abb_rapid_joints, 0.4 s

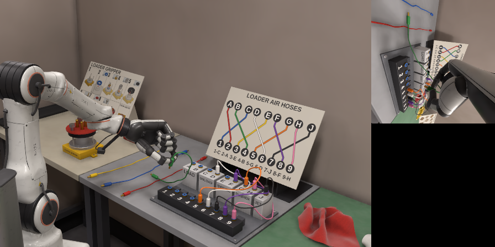R joints 9 -5 132 -101 61 27, 467 -296 181, -31 -82 -49, 95 -32 -7, 0, tips 23 52 155, 27 78 157, 9 64 89, -14 61 79, -31 59 72. Torso joints 467. Base. Camera -938 -658 890, 91 21 -36, 23 -97 2
MoveAbsJ [8.8,-4.8,131.6,-100.8,60.8,27.1], vmax, fine, tool0;
g_MoveTo 0.0;
Set_thumb [23.0,52.4,154.9];
Set_index [26.7,78.5,157.2];
Set_middle [9.4,64.3,89.0];
Set_ring [-14.1,61.2,79.5];
Set_little [-31.0,59.3,71.9];
Set_torso [466.5];
Set_base [0.0,0.0,0.0];

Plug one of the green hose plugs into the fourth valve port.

MoveAbsJ [16.0,8.1,133.7,-123.0,63.8,48.0], vmax, fine, tool0;
g_MoveTo 0.2;
Set_thumb [30.6,78.4,139.8];
Set_index [31.6,54.3,139.9];
Set_middle [9.4,64.4,89.0];
Set_ring [-14.3,61.5,79.3];
Set_little [-30.1,58.6,72.7];
